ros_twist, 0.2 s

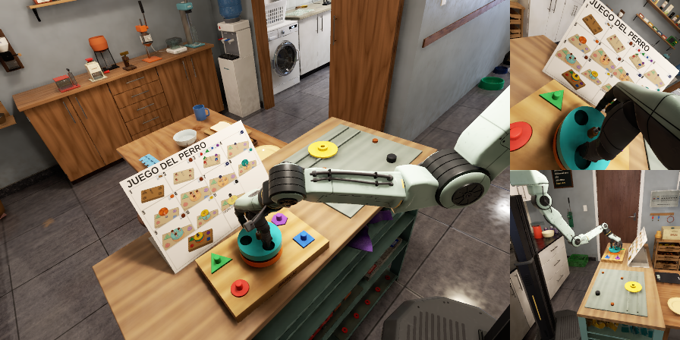R 685 234 994, 1 2 -100, 90 -43 0, 50, tips 19 9 149, 19 102 150, 8 54 76, -14 51 67. Base. Camera 388 665 1590, 42 -69 -59, -89 -43 -13

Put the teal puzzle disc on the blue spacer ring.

twist: {linear: {x: 0.000, y: 0.000, z: -0.002}, angular: {x: 0.00, y: 0.00, z: 0.00}}
gripper: {position: 0.050}
thumb: {thumb_x: -0.001, thumb_y: -0.058, thumb_z: 0.002}
index: {index_x: -0.011, index_y: 0.052, index_z: 0.002}
middle: {middle_x: 0.000, middle_y: 0.000, middle_z: 0.000}
ring: {ring_x: 0.000, ring_y: 0.000, ring_z: 0.000}
cmd_vel: {linear: {x: 0.000, y: 0.000}, angular: {z: 0.00}}
